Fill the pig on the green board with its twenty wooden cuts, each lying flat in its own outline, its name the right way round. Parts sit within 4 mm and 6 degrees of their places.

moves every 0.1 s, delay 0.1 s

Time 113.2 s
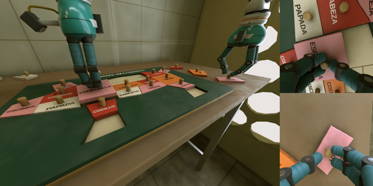C528 R590523344500600500547500412011t500486646i512515646m488514647e618451277 L471520307501600499472501596001t500511646i512492647m488492647e399461289 E500528

R500504500t500506500i500495500m500494500 L500510500
Rt500506500i500494500m500494500 L501508499
Rt500502499i500498499m500498499 L502505498
Rt500504497i500496498m500498498
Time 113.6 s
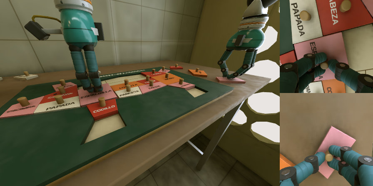C528 R591525344500600500547500412002t500490646i512512647m488508647e618452277 L472523307501600499472501596001t500511646i512492647m488492647e399463289 E500528

L500501500
Rt500507498i500494498m500496499
Rt500506499i500495499
R500497500t500505499 Lt500497499i500501499
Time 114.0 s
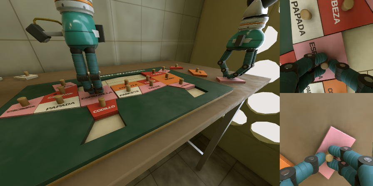C528 R591525344500600500547500412001t500491645i512511647m488508646e618452277 L472524307501600499472501596001t500511646i512493647m488492647e399463289 E500528

R500486500 Lt500499500m500501500
R499475500i500494498m500497499 Lt500501500i500499500m500499500
R494472500 Lt500502500i500498500m500498500
R487476500500498500500 Lt500504500i500496501m500496500
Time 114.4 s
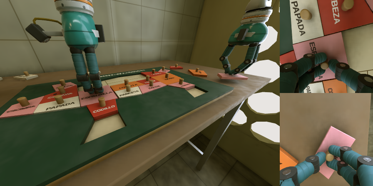C528 R590520344500600500547500412001t500491646i512511648m488507647e619450276 L472524307501600499472501596003t500512646i512492647m488491647e399463289 E500528

R479481500500496500500 Lt500505500i500495500m500495500
R472486499500495500500e490491508 L500498500t500507500i500489500m500490500
R465490499500494500500 L500487500t500504499i500492499m500493499
R461494499500493500500 L499476500500499500500
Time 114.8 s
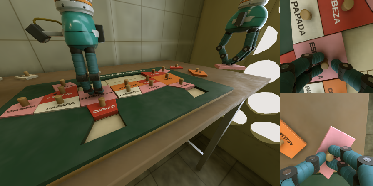C528 R582511344500600500551500414001t500491646i512511648m488507647e616446278 L472524307501600499472501596013t500517646i512487647m488486647e399463289 E500528

R460497499499493500500 L491473503500495500500i500499500
R460497499500493500500 L481476509500490500500
R459498498500493501500 L469484515500483500500e480486485
R459498498500493501500e481499514 L459492519499477501500
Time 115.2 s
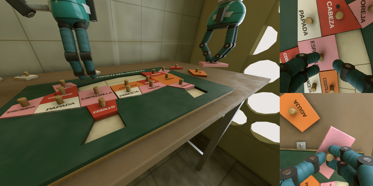C528 R564509343500600500560500420001t500491646i512511648m488507647e609445284 L468513308501600500464501593020t500519645i512482647m488481646e396458287 E500528

R460499499500493500500e477497515 L450495522499472501500m500501500
R460498500500493500500 L444496526500469500500
R460501498500493500500 L441498527500467500500
R460500498500493500500 L441498526500467501500
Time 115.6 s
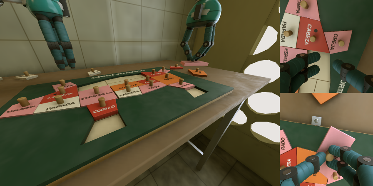C528 R544509342500600499570500428001t500491646i512511648m488507647e596445292 L443510320501600499425501566019t500519645i512482647m488482646e382453274 E500528

R460500499500493501500 L442498526500468501500
R460501499500493501500 L442499527500468501500
R460502499500493500500 L441501527500467501500
R460502499501493500500 L442502526501467501500e497498496
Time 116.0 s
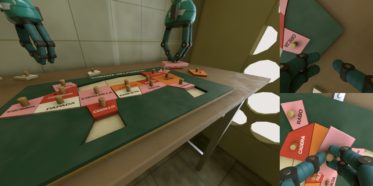C528 R528509342499600499576500435001t500491646i512511648m488507647e587446296 L421509330501600499404501528019t500519645i512482647m488482646e378453269 E500528

R460503499501493500500 L442503526501467501500e500500500
R461503499500493500500 L443503526501468501500e504504507
R463503499500493500500 L447505524500470501500e508505511
R467504499500494501500 L453506522500474501500
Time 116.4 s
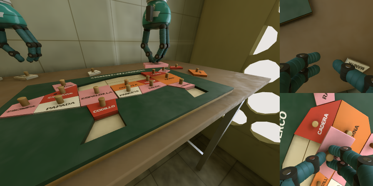C528 R511510341500600500583500444001t500491646i512511648m488507647e573447301 L395510342501600499402501478019t500519645i512482647m488482646e378454270 E500528

R475508499500495501500 L465510518501480501500
R482513499500497500500 L475516512501485501500
R489517500501498500500 L484520508500491501500
R494517500 L491520505500495501500
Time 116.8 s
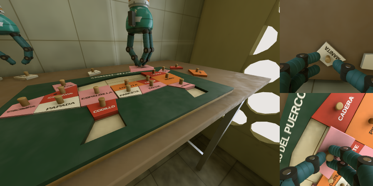C528 R499513341499600499587500450001t500491646i512511648m488507647e562450302 L378515350501600500415500448019t500519645i512482647m488482646e383457275 E500528

R498511500 L497513502
Rt500505498m500498500
L501500500
hold
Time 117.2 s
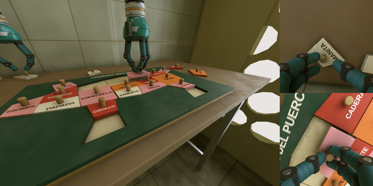C528 R497518341499600500587501451001t500491646i512511648m488507647e561452302 L375520351500600499417500444019t500519645i512482647m488482646e384460277 E500528

hold
hold
R501502498 L500505501t500496501i500505500m500504501
R502504497 L500510502
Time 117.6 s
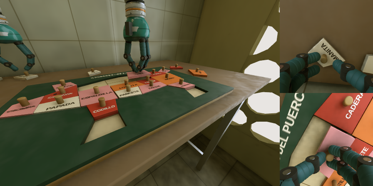C528 R498518341499600500587501451001t500492646i512511648m488507648e561452302 L376520351500600500417500444019t500519645i512482647m488482646e384460277 E500528

R502504498 L500512502t500496500i500506500m500505500
R501503499500501500500 L500510501t500494500i500506500m500506500
R500506500 L500507500t500494500i500506500m500506500
R500508500 L500503500i500506500m500506500
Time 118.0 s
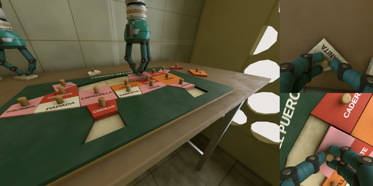C528 R498520340499600500587501450001t500492646i512511648m488507648e562453302 L376525352500600499417500444007t500513646i512489647m488488647e385462278 E500528

R501508500 L500501501i500506500m500507500
R502505499 Lt500497498i500502498m500503498
R501503499 Lt500495497i500502498m500503498
R500501500 Lt500495498i500502498
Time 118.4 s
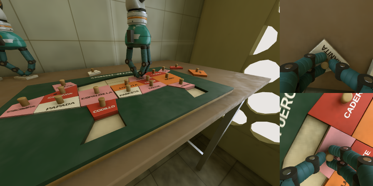C528 R499523340499600500587501450000t500491646i512511647m488507648e563454303 L376526352500600500417500444002t500511646i512492647m488491647e385463278 E500528

Lt500496499
hold
Rt500504498i500496498m500499499 L500498500
Rt500501500i500499500 L500487500
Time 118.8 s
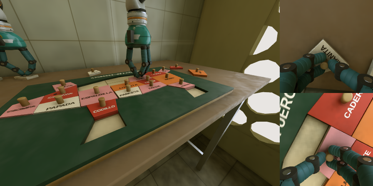C528 R499523340499600500587501450000t500492646i512511647m488507647e562455303 L376526352500600500417500444002t500510646i512492646m488491647e385463278 E500528

Rt500499500i500501500m500501500 L501475499
Rt500498500i500502500m500502500 L508472495500498500500
Rt500496500i500503500m500504500 L517475489500497500500e489483487
Rt500495500i500504500m500505500 L528480482500495500500
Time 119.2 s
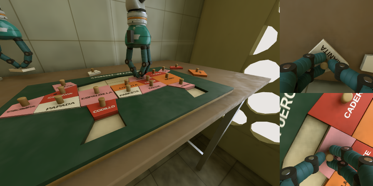C528 R499523340499600500587501450003t500490646i512513648m488508647e562454303 L378516350500600500418500442002t500510646i512492646m488491647e384459277 E500528

R500498500t500491499i500510499m500513499 L536486476500493499500
R500487500i500508499m500510499 L545491472500492499500
R501475501i500502499m500506499e500484498 L550494468500491500500
R508472503m500501500e505483498 L553496466500491499500
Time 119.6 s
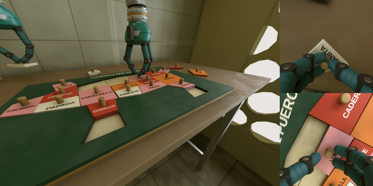C528 R499519340499600500587501450021t500482645i512521647m488518646e563453302 L396510339500600500425500434002t500510646i512492646m488491647e377453268 E500528

R517476506i500497500e511486498 L554497466500491499500
R527485511499500500500 L554499466499490499500
R536491515 L554497467499490499500e502495502
R544496517 L554499466499490499500e505494506
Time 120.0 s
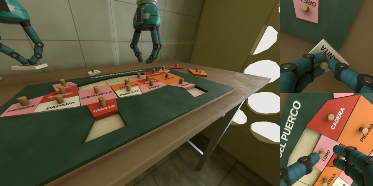C528 R508510344499600500587501450021t500480645i512518647m488518646e568447301 L419509323500600500435500424002t500510646i512492646m488491647e375450263 E500528

R549496519 L554500466500491499500
R551497521 L554500466500491499500
R551500520 L554501466499490499500
R551500520 L554501467499490499500
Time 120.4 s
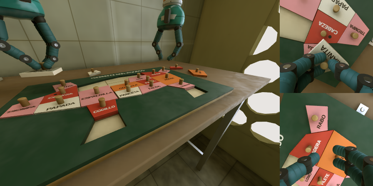C528 R529509352499600499587501450020t500480645i512518647m488518646e580448299 L443509308500600500447500415002t500510646i512492646m488491647e378449268 E500528

R552500521 L554502466499490498500
R552501520500501499500 L554502466500490498500e532500531
R551503520 L553503466500490499500
R546504518 L549503468499491499500
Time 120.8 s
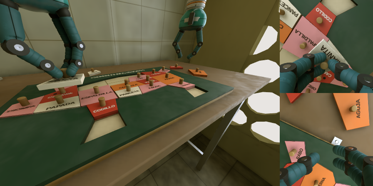C528 R552509361499600499586500450020t500480645i512518647m488518646e588449297 L466510293501600500460500408002t500510646i512492646m488491647e390450281 E500528

R541504517 L544504472499492499500
R532510513 L534509478499494499500
R523516509 L524514484500496499500
R514520506 L515518490500497499500
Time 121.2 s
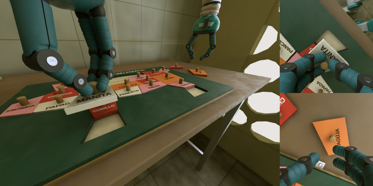C528 R569513368499600499586500450020t500480645i512518647m488518646e590452297 L483513282501600500470500405002t500510646i512492646m488491647e408451293 E500528

R508520503 L508519495
R503513501 L503512498
hold
hold
